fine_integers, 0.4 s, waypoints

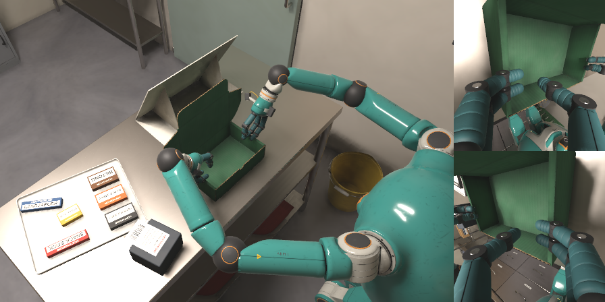R 608 48 98, 2 60 -80, -3 -80 -60, 20, tips 0 -21 146, 12 17 146, -12 17 146. L 614 254 96, 2 -57 -82, -2 -82 57, 19, tips 0 20 145, 12 -16 146, -12 -15 146. Base. Camera 63 755 1158, 41 -45 -79, -74 -67 0
60833,4844,9788,-24956,444,-111,2041,0,-2084,14554,1151,1662,14613,-1151,1673,14620,61356,25418,9607,25300,-152,326,1904,0,2046,14502,1151,-1600,14573,-1152,-1535,14554,0,0,0

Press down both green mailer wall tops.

60781,4222,11763,-24961,502,131,4228,0,-2108,14560,1152,3929,15032,-1151,3838,14938,61435,26027,11429,25251,-39,74,4033,0,2071,14508,1152,-3635,14978,-1151,-3746,14957,-4,-2,-2
